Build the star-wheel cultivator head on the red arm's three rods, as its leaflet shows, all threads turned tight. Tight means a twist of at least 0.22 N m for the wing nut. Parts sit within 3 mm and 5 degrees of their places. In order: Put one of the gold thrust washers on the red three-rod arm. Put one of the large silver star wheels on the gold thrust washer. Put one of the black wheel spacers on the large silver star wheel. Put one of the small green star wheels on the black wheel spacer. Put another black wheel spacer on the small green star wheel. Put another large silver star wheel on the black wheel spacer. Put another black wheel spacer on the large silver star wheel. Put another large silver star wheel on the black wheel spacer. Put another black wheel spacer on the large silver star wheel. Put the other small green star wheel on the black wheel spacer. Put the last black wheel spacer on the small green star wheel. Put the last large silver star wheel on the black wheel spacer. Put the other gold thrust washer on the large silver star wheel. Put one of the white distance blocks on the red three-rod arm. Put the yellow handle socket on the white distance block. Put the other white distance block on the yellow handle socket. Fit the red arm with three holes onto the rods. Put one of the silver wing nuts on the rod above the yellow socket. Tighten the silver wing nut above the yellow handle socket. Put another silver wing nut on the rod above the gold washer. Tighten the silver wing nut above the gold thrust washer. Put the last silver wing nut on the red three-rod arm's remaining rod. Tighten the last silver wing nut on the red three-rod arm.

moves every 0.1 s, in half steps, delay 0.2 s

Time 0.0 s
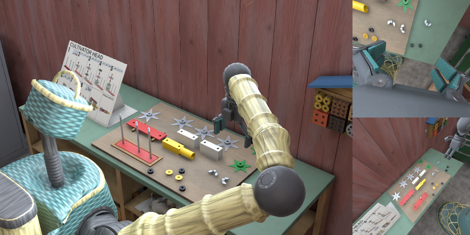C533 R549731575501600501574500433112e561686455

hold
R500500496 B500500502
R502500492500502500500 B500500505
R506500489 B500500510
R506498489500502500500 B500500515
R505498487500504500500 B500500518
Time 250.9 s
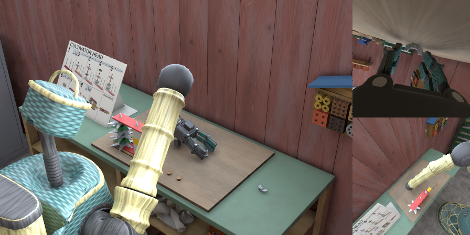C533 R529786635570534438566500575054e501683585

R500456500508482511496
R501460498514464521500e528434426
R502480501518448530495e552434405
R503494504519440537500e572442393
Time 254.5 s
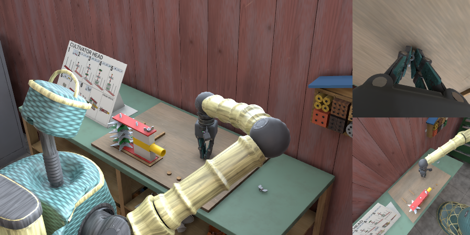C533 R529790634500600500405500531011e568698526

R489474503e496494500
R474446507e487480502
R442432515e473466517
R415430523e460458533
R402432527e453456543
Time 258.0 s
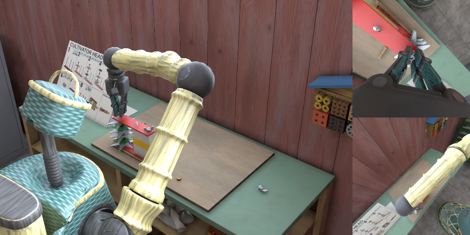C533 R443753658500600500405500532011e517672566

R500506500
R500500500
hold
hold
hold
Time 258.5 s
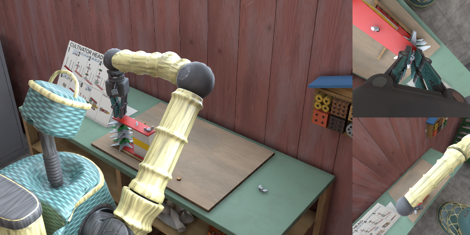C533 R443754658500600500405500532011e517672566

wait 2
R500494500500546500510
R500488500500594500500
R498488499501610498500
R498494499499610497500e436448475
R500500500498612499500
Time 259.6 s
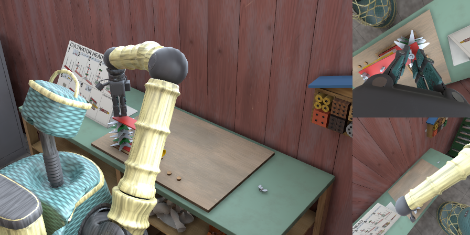C533 R443752658500600500514500599012e492654556

R500500500500612500500
R500500500499610497500
R500500500499608497500
R502500501501602498500
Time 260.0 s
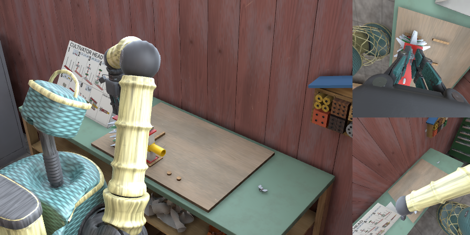C533 R443752658500600500583500555013e471647552

R502500501500596500500e424494489
R502500501498592499500e455500495
R502500501498592499500e489502499
R502500501501592498500e504500500
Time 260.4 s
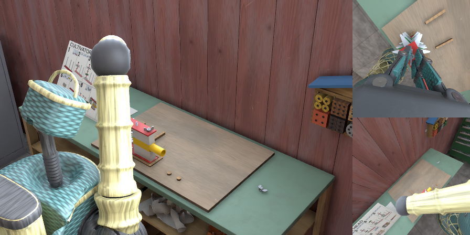C533 R443752658500600500599500484013e456645550

R501498498501592498500e503498499
R499500497498592499500e497500501
R500500500498592499500e495500502
R500500500500592500500e504500500
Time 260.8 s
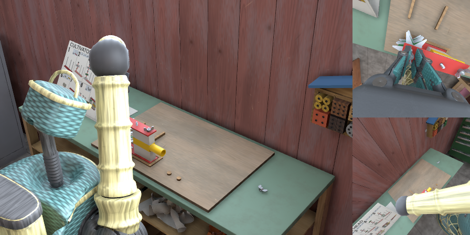C533 R443752658500600500565500424013e456645549

R500500500500592500500e505500498
R500500500500592500500e498500499
R500500500499592497500e504500500
R500500500499592497500e504500500
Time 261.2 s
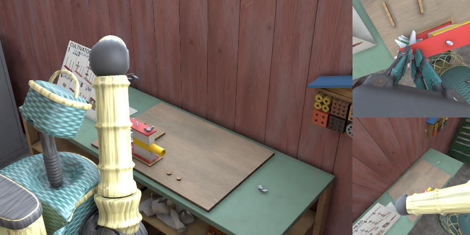C533 R443752658500600500502500400013e456645549

R500500500500592500532e496500500
R499500502500570500500e496500500
R499500502500532500500
hold
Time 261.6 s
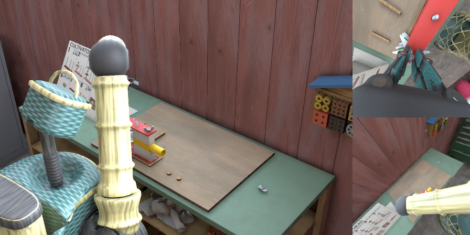C533 R443752658500600500442500418031e456645550

hold
R498500499500470500500
R498500499500426500500
R503500499502398501500e598510511
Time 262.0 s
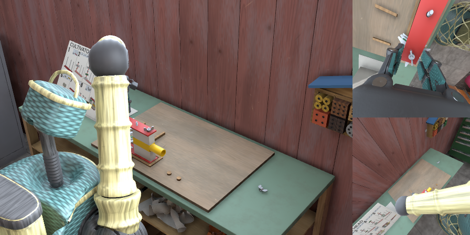C533 R442752658500600500447500415045e458645550

R503500499501390503500
R500500500499388502500e602524520
R497500501500388500500
R499500502500390500500e593534522
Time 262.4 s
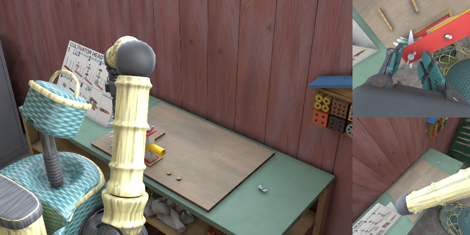C533 R443752658500600500524500403045e479649553

R501500498500390500500
R500500500499390502500e586544525
R498500499499390502500
R500500500499390502500e575552526
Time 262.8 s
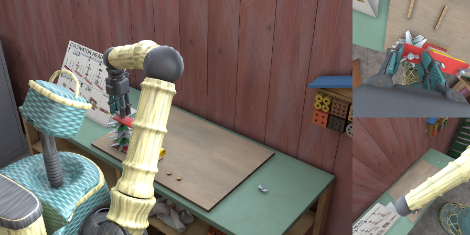C533 R443752658500600500588500453045e498657558

R500500500500390500500
R499500502502390501500e563556526
R496500500499388502500
R500502500499388502500e553558528
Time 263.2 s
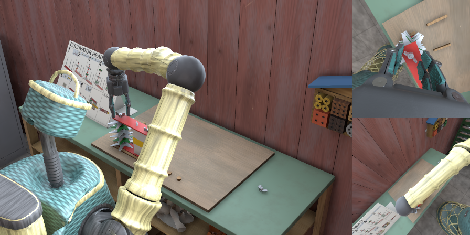C533 R443752658500600500594500534045e513668564

R500500500500390500500
R498500499500390500500e542556527
R498500499500390500500
R500502500499390502500e534558525
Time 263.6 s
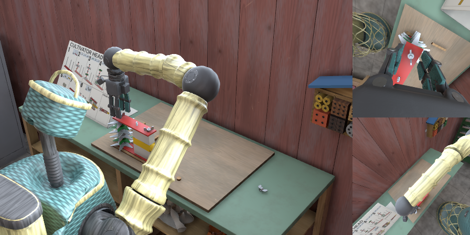C533 R443752658500600500537500593045e523680570

R500500500500390500500
R500500500500388500500e528556524
R498500499500388500500
R500502500499392502500e522554523
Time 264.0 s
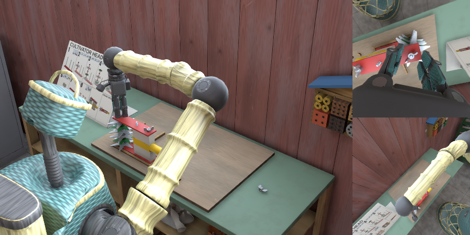C533 R443752658500600500455500589045e530692575

R498500499499394502500
R500500500500394500500e515548519
R500500500500394500500
R498502499500394500496e510546519
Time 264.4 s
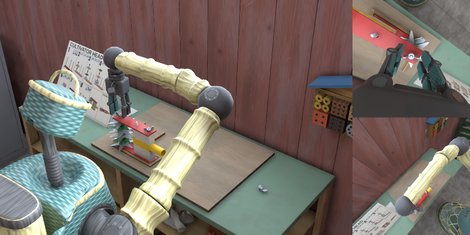C533 R443752658500600500404500529045e534703579

R498500499500394500500
R499500502500412500500e506538514
R500500500500452500500
hold
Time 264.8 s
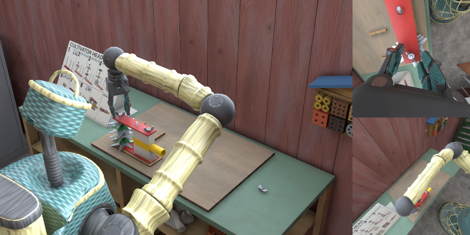C533 R443752658500600500410500456045e535712583

hold
hold
hold
hold
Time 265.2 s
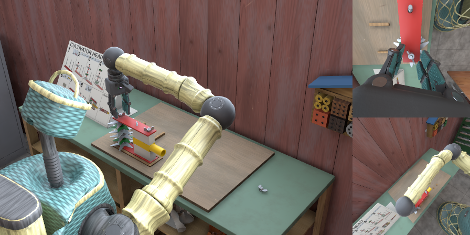C533 R443752658500600500413500450041e535713583

hold
R499500502500504500472
R499500502500514500500
R500500500500548500500e500482491
R501500498500584500500
R501498498500602500500e493460483
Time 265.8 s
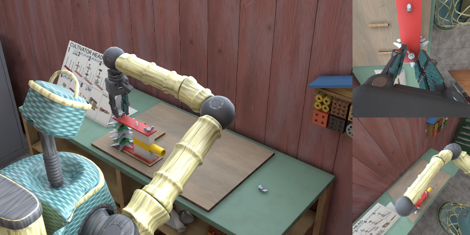C533 R443752658500600500409500458014e535711583

R500498500500606500500
R500500500500606500500e489456483
R500498500501606498500e486456484
R500500500498606499500
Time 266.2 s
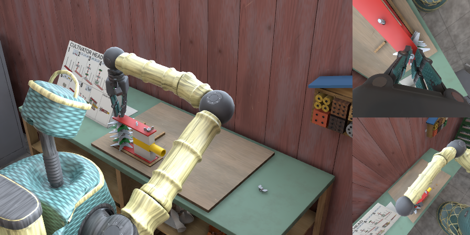C533 R443752658500600500405500532013e533701579

R500500500500608500500e480450478
R500500500501610498500e480450478
R500500500500610500500
R500498500500610500500e471446478
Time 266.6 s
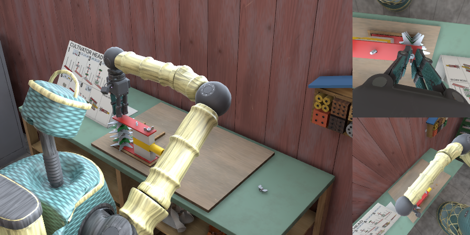C533 R443753658500600500458500591013e529691574

R500498500498612499500
R500500500498612499500e463446476
R498500499501612498500e460448477
R500500500501608498500
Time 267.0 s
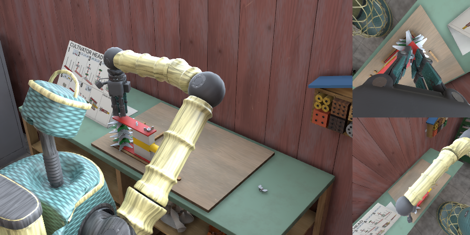C533 R443752658500600500540501592013e522679569

R500498500500580500500
R500498500500552500500e477476488
R502500501500540500500
R500500500500538500500
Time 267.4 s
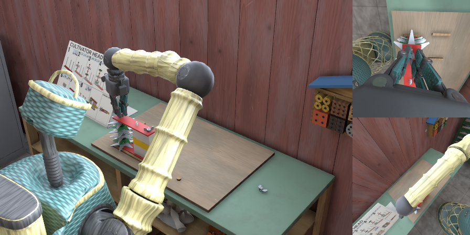C533 R443752658500600500589500546013e515670565

R498500499501538498500e481482492
R500500500499546497500
R502500501498574499500
R500498500500602500500e439452474
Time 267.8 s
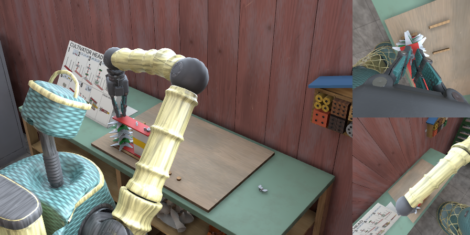C533 R443753658500600500598500517013e510666563

R498498499501614498500
R501500498501608498500e427454475
R500500500500580500500
R502500501500552500500
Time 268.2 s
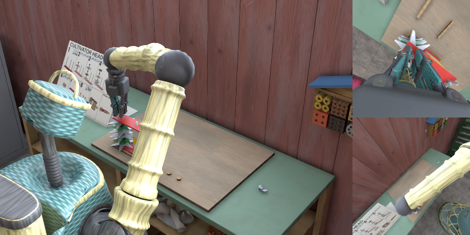C533 R443753658500600500584500445013e495655557

R502498501500540500500
R498498499500538500500
R499500497500538500500e472488494
R500500500498546499500
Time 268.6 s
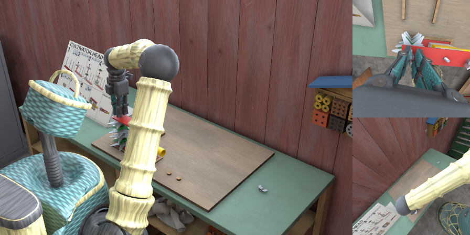C533 R443753658499600500555500416013e487651555

R500500500498574499500e439480488
R498500499501594498500
R498498499501578498500e431484484
R500498500500552500500
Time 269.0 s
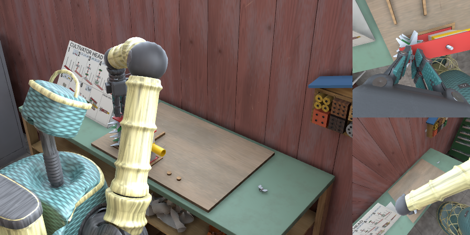C533 R443753658499600500511500401013e475647552

R502500501500540500500
R502500501500538500500
R500500500499538497500
R502500501499534497532
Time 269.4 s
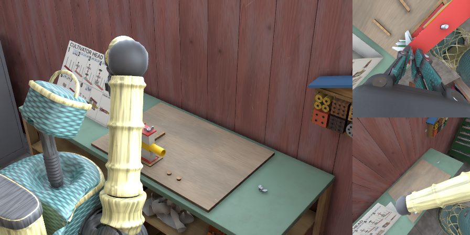C533 R443753658500600500470500404013e466646551

R500500500500520500500
R500500500e504498500
hold
R500500500500488500500
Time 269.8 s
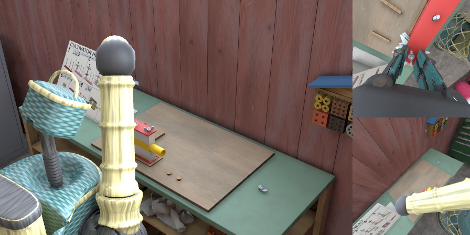C533 R443753658500600500452500412044e461645550

R498500499500448500500
R500500500500408500500e584514513
R502500501501392503500
R500500500501390503500
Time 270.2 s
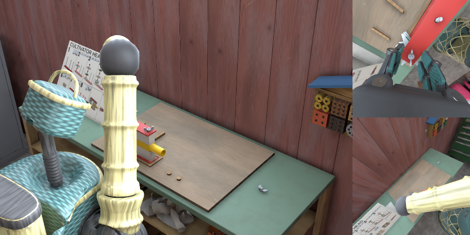C533 R443752658500600500477500403045e471647552

R498500499500390500500e594532523
R498500499500390500500
R502502501499390502500e586542525
R500500500500388500500
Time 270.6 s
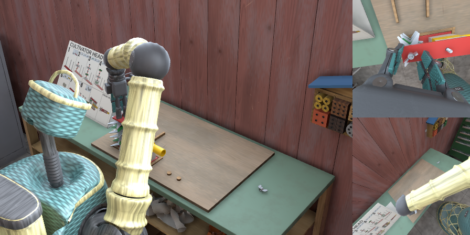C533 R443752658500600500557500418045e491653556

R497500501500388500500e576550527
R498500499499390502500
R500502500499390502500e567556527
R500500500502390501500
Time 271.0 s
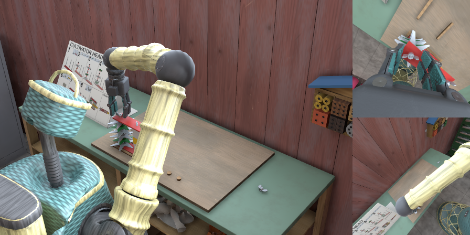C533 R443753658500600500599500488045e508664562

R498500499500390500500e554556526
R498500499500390500500
R499502502499390502500e545558526
R500500500499390502500
